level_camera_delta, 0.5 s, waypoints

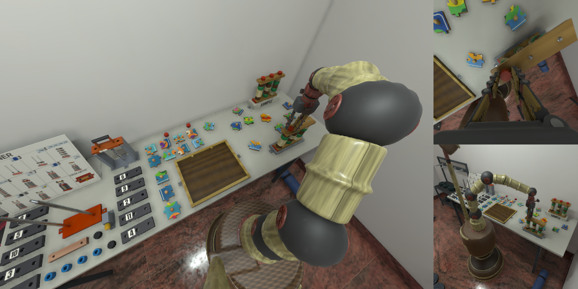R 411 603 525, 0 100 -1, 100 0 -7, 29. Base. Head -9 56. Camera 823, 0 83 56, 100 0 0

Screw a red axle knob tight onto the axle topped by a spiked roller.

R500499501500510499490
